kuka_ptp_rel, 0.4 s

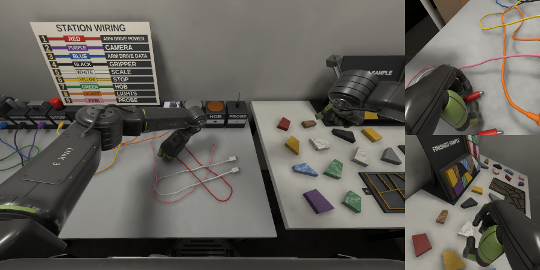R joints 107 69 -112 114 -126 93 -43, 483 -420 1024, 34 4 -94, 9 -100 -1, 11, tips 17 28 106, 18 65 108, 7 43 74, -10 40 66, -22 39 59. L joints 76 7 -109 63 -98 104 21, 481 144 820, 21 20 -96, 72 -70 1, 11, tips 17 -28 106, 17 -66 108, 6 -43 74, -10 -40 66, -21 -39 59. Torso joints 451. Base. Head 0 51. Camera 99 -2 1413, 62 0 -78, 0 -100 0

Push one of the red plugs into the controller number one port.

R: PTP_REL {A1 -0.02, A2 -0.07, A3 0.00, A4 -0.06, A5 0.02, A6 0.00, A7 0.01}
L: PTP_REL {A1 -0.56, A2 -0.38, A3 -0.22, A4 -0.95, A5 -0.29, A6 -0.49, A7 -0.36}
L: SET_index({index_x -0.6, index_y 1.3, index_z -0.1})
